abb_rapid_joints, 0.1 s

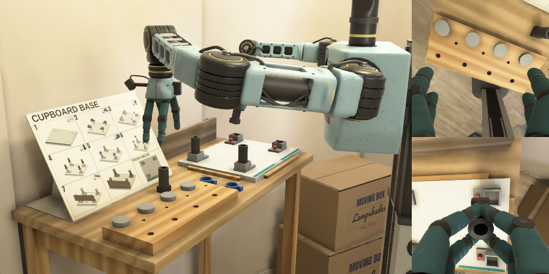R joints 83 88 -82 78 -84 83 -78, 441 -571 130, 17 9 -98, -36 -92 -14, 0, tips 20 -3 130, 19 6 131, -19 7 131, -19 -6 131. L joints 97 31 -85 86 -84 100 -35, 513 122 208, 0 0 -100, 0 -100 0, 112, tips 19 66 131, 19 -66 131, -19 -66 131, -19 66 131. Torso joints 735. Base. Camera 147 1212 512, 22 -94 -27, -97 -23 0
T_ROB_R: MoveAbsJ [83.3,88.2,-81.7,78.5,-83.9,82.8,-78.2], vmax, fine, tool0;
T_ROB_R: g_MoveTo 0.0;
T_ROB_R: Set_thumb [19.6,-3.0,130.4];
T_ROB_R: Set_index [18.6,5.8,131.5];
T_ROB_R: Set_middle [-18.6,7.1,130.9];
T_ROB_R: Set_ring [-18.6,-5.8,131.3];
T_ROB_L: MoveAbsJ [97.3,31.1,-84.5,85.6,-84.5,99.6,-34.7], vmax, fine, tool0;
T_ROB_L: g_MoveTo 111.7;
T_ROB_L: Set_thumb [18.6,66.1,131.0];
T_ROB_L: Set_index [18.6,-66.1,131.0];
T_ROB_L: Set_middle [-18.6,-66.1,131.0];
T_ROB_L: Set_ring [-18.6,66.1,131.0];
Set_torso [735.2];
Set_base [0.0,0.0,0.0];

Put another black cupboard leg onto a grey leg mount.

T_ROB_R: MoveAbsJ [80.0,87.9,-83.7,74.1,-81.6,77.1,-85.1], vmax, fine, tool0;
T_ROB_R: Set_thumb [18.2,7.6,125.0];
T_ROB_R: Set_index [18.6,-13.3,120.9];
T_ROB_R: Set_middle [-18.6,-10.8,121.4];
T_ROB_R: Set_ring [-18.6,13.1,120.8];
T_ROB_L: MoveAbsJ [97.3,31.1,-84.6,85.5,-84.5,99.6,-34.8], vmax, fine, tool0;
